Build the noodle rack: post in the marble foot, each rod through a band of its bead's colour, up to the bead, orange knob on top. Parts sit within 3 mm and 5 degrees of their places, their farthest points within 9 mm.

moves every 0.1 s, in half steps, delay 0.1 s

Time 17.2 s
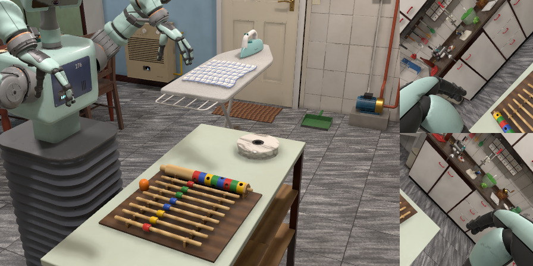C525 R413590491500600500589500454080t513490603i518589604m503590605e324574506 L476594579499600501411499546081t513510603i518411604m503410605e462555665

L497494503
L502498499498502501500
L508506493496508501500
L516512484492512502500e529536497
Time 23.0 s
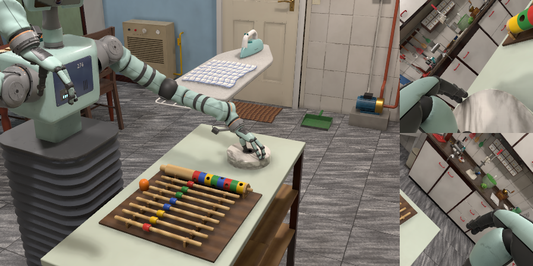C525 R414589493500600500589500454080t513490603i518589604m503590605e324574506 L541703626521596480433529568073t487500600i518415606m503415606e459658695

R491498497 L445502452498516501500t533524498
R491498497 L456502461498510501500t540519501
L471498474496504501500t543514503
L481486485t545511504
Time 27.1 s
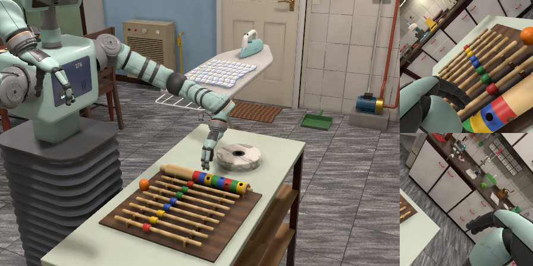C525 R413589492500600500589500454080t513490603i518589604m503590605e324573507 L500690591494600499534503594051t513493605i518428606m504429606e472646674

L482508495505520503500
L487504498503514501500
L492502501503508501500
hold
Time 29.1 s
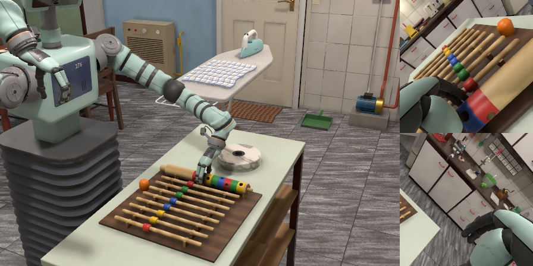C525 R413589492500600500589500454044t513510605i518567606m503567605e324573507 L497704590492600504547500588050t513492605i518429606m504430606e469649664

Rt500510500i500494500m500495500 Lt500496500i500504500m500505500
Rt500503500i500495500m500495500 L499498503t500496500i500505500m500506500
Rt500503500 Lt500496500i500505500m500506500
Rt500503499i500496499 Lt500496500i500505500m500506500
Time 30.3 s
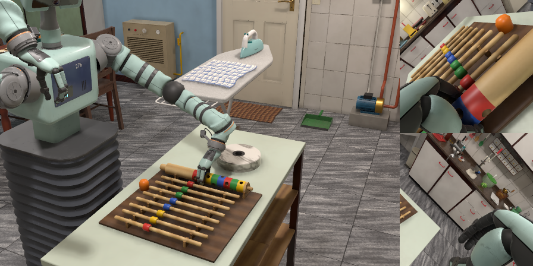C525 R413589491500600500589500454022t513522604i518557606m503556605e323573507 L497706590492600505547500588013t514473602i517447604m504447603e469650663

R499532504496490499500 Lt502478489i500519492m500507498
R501560504494484500500 L498488501t502485494i501515495
R504584507493478498500 L498476501
R511598513491472499500 L501462502t503483492
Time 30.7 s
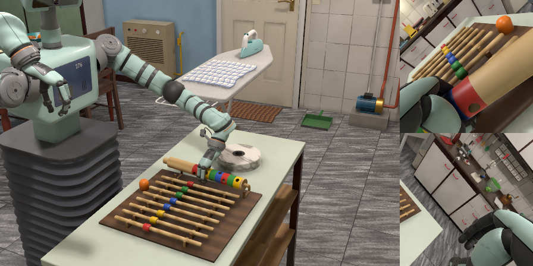C525 R414603492501600496594498465022t513522604i518557606m503557605e322585501 L497704590492600504547500588000t513466600i515453602m504457600e469650664

R517600520491470499500 L501450502499500498500t503481491i502515494
R525596532491470499500e507554483 L506440506494502495500
R532590542489470499500e516542484 L515438514489504493500
R540584552489470499500e529548480 L526442521483506486500
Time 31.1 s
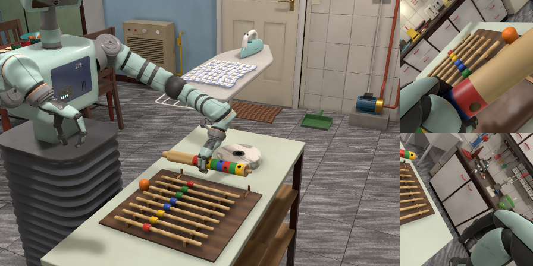C525 R419622496503599490599496484022t513522604i518557606m503557605e323596498 L498694590495600502548501588000t512466600i516454602m503457600e471647667

R546578559491470499500e547566477 L533448525479508481500e504498518
R551568563491472497500e564580478 L538448528476510478500e501494537
R555562569491472497500e574586483 L539452530476510476500
R560554576493474498500e589582491 L539452530474510477500
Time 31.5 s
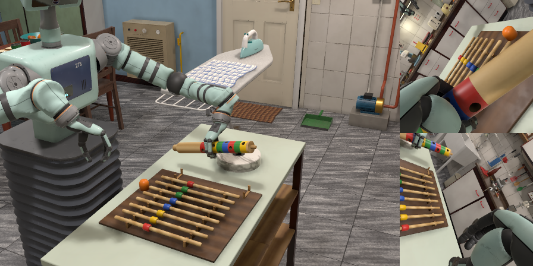C525 R430640509507598483600494507022t513522604i518557606m503557605e332609493 L506683595510599486554507584000t512466600i517454602m504457600e472645675

R563544579493476498500e592572498 L537450530474510477500
R563540581491476499500e597566507 L535454531474510477500
R561534581493476498500e595560516 L536456533476510476500
R563530581493478498500e596552524 L533458532476510476500
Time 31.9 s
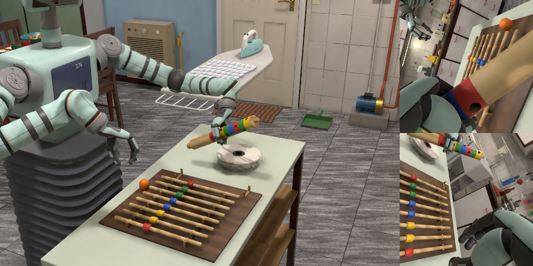C525 R444650526511597479596495526022t513522604i518557606m503557605e352625493 L515673601525590466562512577000t512466600i517454602m504457600e471645683

R564526583493480498500e598544532 L529458533474510477500
R566522584495480497500e596538539 L529460533474510477500
R566518584495480497500e594532544 L527462533476508476500
R566516584493482498500e591524549 L525464534476508476500
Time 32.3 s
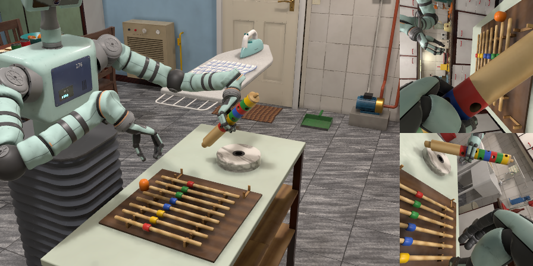C525 R459656544515596476591496541022t513522604i518557606m503557605e374635499 L523664607537576447570515570000t512466600i517454602m504457600e469647688

R566514584495484497500e586518555 L523466535473510475500
R566510582495484497500e580512561 L520466538473510475500
R566508582496484499500e577508564 L518468538476510476500
R566504584497484499500 L516472539476510476500
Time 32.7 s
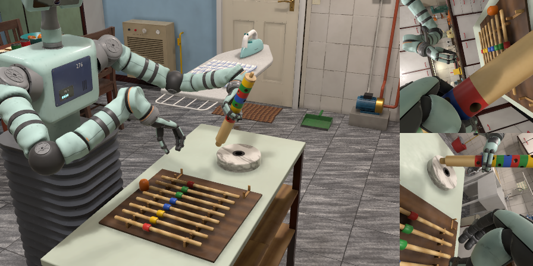C525 R475660563519595474585498553022t513522604i518557606m503557605e393639511 L529657615545556430578514561000t512466600i517454602m504457600e467649692

R568504581497484497500 L515476539476510476500
R568502581497486497500 L513480540476510478500
R566500582497486499500 L510488537479508479500
R563498579497486499500 L507498527484506482500
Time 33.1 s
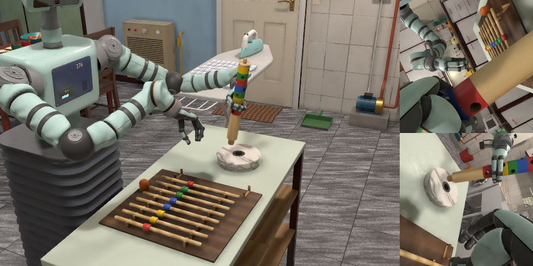C525 R490661582522594473578500563022t513522604i518557606m503557605e409637527 L533652623547534418584510553000t512466600i517454602m504457600e466651693

R558498570497488497500e546470573 L504508518488504489500
R543498551499492496500 L499512509494502495500
R527498531501494497500 L496510501
R510498512
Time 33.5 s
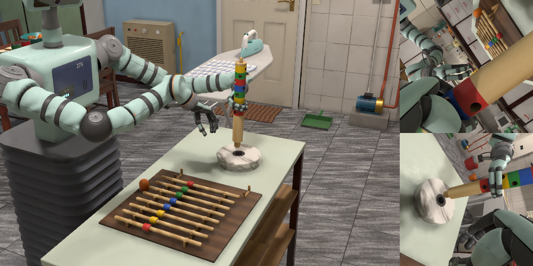C525 R502662596525593472572501569022t513522604i518557606m503557605e420632543 L534655627547524415586508550000t512466600i517454602m504457600e465652692

R500496500
hold
hold
R497496499 L496496501
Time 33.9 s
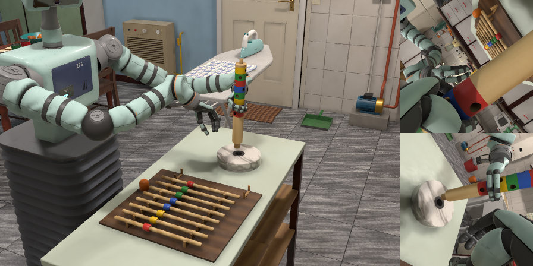C525 R503662597526593473572500570022t513522604i518557606m503557605e421631545 L534655627547524415586508550000t512466600i517454602m504457600e465652692

hold
hold
L495494497
hold
hold
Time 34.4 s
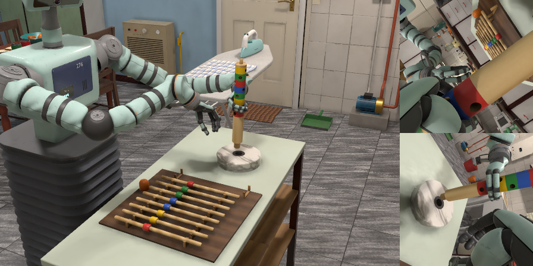C525 R503662597526593473572500570022t513522604i518557606m503557605e421631545 L534655627547524415586508550000t512466600i517454602m504457600e465652692

hold
L496498499497500499500
L495500497
L497504497495500497500
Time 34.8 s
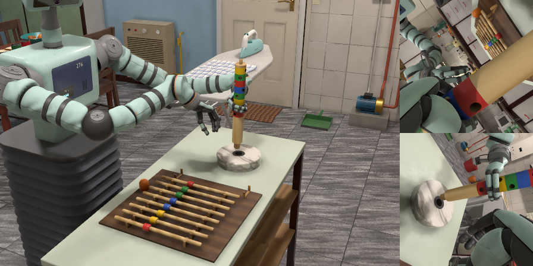C525 R503662597526593473572500570022t513522604i518557606m503557605e421631545 L534656627547523415586508550000t512466600i517454602m504457600e464653692

L497506497493500498500
L497504497493500498500
L495502497495500497500
L496498499497500499500
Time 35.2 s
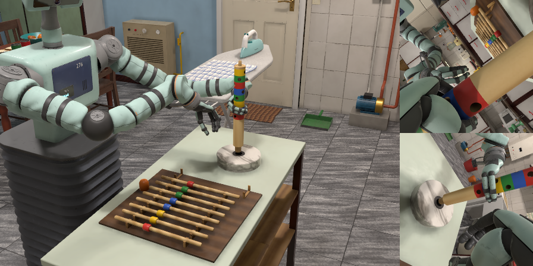C525 R503662597526593473572500570022t513522604i518557606m503557605e421631545 L534658626547518414586509549000t512466600i517454602m504457600e464654690

L496496499
hold
hold
hold
hold
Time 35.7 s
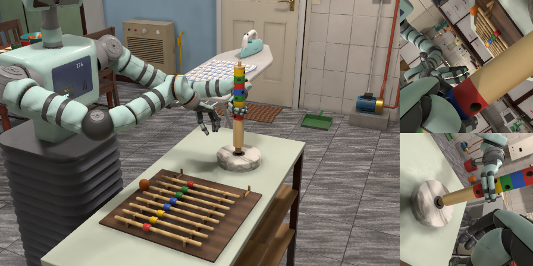C525 R503662597526593473572500570022t513522604i518557606m503557605e421631545 L534658626547517414586510549000t512466600i517454602m504457600e464655690

hold
hold
L497494497
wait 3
L496496501
L496498501
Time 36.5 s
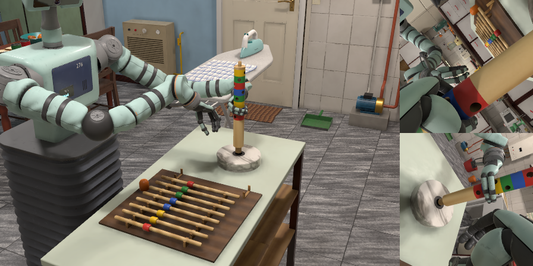C525 R503662597526593473572500570022t513522604i518557606m503557605e421631545 L534658626547517414586509549000t512466600i517454602m504457600e464655690

L496502501
L496504499
L496504499
L496504499
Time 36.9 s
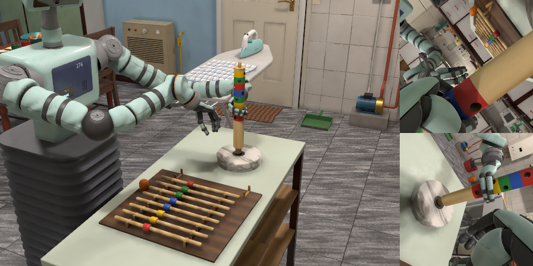C525 R503662597526593473572500570022t513522604i518557606m503557605e421631545 L534659626547517414586510549000t512466600i517454602m504457600e464655689

L496502499
hold
hold
hold
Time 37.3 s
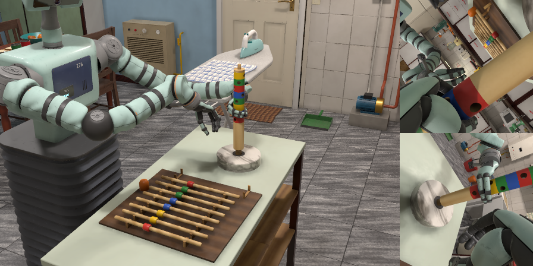C525 R503662597526593473572500570022t513522604i518557606m503557605e421631545 L534660626547517414586509549000t512466600i517454602m504457600e463655689

R490506495497498497500 L497498499t502480490m500500501
R480518490494494494500 L497502499
R467534483492490488500 L496510499501500502500
R457550478488486483500 L497518499
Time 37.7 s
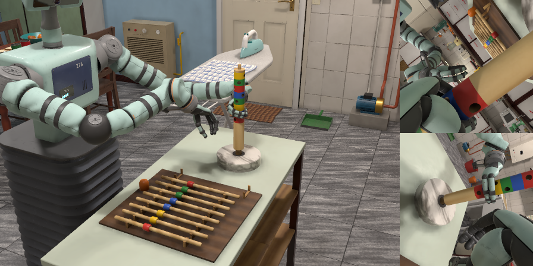C525 R501665596530591471570500572022t513522604i518557606m503557605e419633543 L534661626547517414586510549000t511465600i516454602m503457601e463655689

R450560476486484481500 L497524499
R448566475483482480500 L500526500t506482491m500502498
R444568476483480478500 L500524500500500500500
R445564478483482478500 L500520500
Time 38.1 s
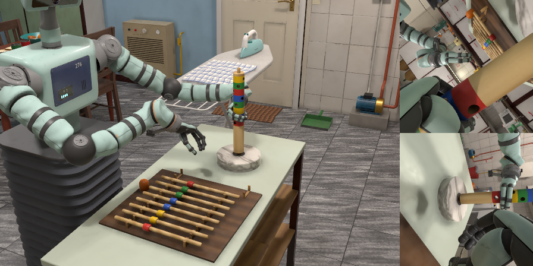C525 R490678590548581466560498580022t513522604i518557606m503557605e409645533 L534665626547518414586510549000t510465600i516455601m503457600e464655688

R447558479486484481500 L498510501
R452552482486484483500 L498502501i500513495m501500501
R462538487489488487500 L497498499
R477524493493494492500 L497494499
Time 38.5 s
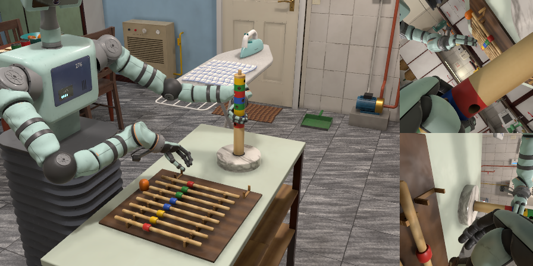C525 R480691586563569465549500587022t513522604i518557606m503557605e396655526 L535666626547518414586511549000t511465600i517455601m504457601e464655687

R489510497
R496500499499498498500
hold
hold
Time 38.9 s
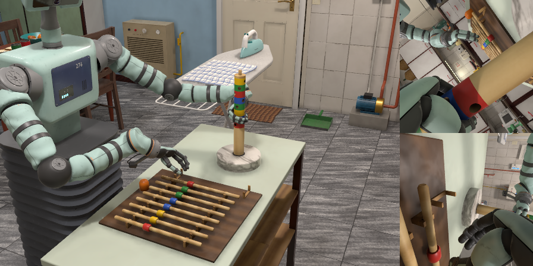C525 R478693585566567465547500588022t513522604i518557606m503557605e392657525 L535666626547518414586511549000t512465600i518455602m504457601e464655687

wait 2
R496496499
R496494499
hold
R497496499 Lt505481492i499513494
hold
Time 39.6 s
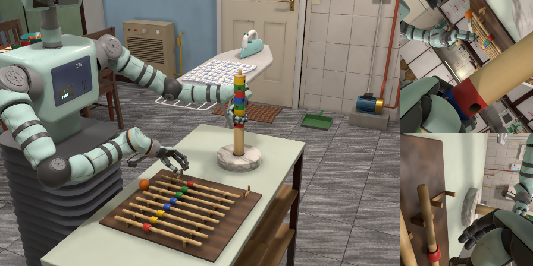C525 R478692585566567465547500588022t513522604i518557606m503557605e392657524 L535666626547518414586511549000t512465600i518455602m504457601e464655687

hold
L496498499
L496500499
L496504499
L496508499
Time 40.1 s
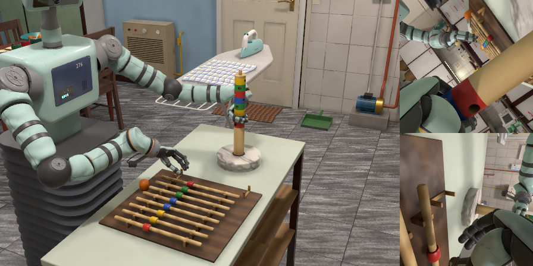C525 R478692585566567465547500588022t513522604i518557606m503557605e392657524 L535666626547517414586510549000t511466600i515456601m504457601e464655687

L496510499
hold
L498502501
L498496501
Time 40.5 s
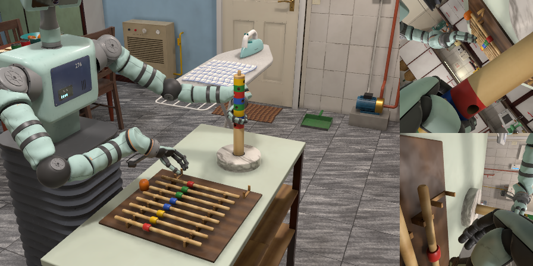C525 R478692585566567465547500588022t513522604i518557606m503557605e392657524 L534667626547518414586510549000t511466600i515456601m504457601e464655687

L498492501
L496490501
hold
L496492499
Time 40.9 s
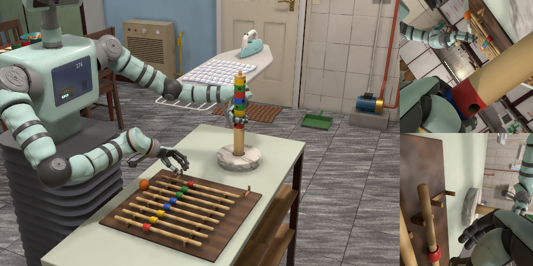C525 R478693585566567465547500588022t513522604i518557606m503557605e392657524 L535667626547518414586510549000t512466600i515456601m504457601e464656687

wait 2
Lt503484493i501509496
Lt501495498i501503499
Lt500501500i500499500m500499500
Lt500501500i499499500m500498500
Lt500501500i499498500m500497500
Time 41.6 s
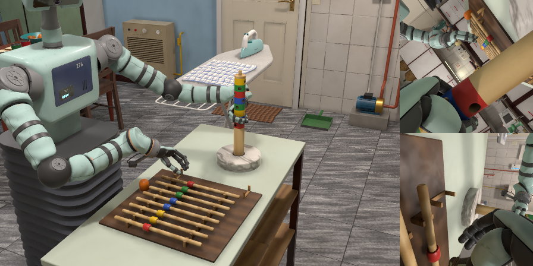C525 R478692585566567465547500588022t513522604i518557606m503557605e392657524 L535667626547517414586510549000t513468601i516455601m504457601e464656687

Lt500501499i499498500m500497500
Lt500506501i500493502m500492502
Lt500514502i500484503m500485503
Lt500514503i502486503m500487503
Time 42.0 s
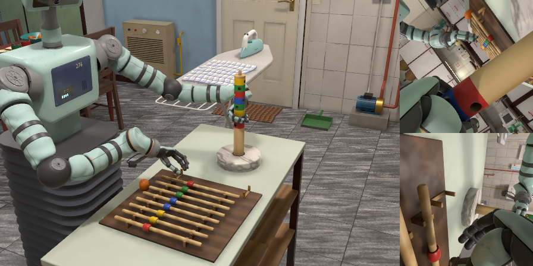C525 R478692585566567465547500588022t513522604i518557606m503557605e392657524 L535666626547517414586511549006t512471601i515451601m504453601e464655687

Lm500490502
Li502497501m499495501
Lt500502501i501499501m499497501
Li501499501
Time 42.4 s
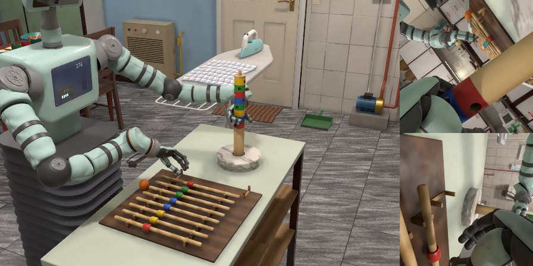C525 R478692585566567465547500588022t513522604i518557606m503557605e392657524 L535666626547518414586511549033t512484604i517438604m504439605e464655687

L497500499499496498500
L498502501499490498500m500499500
L497506503499482498500
L497512503501474496500
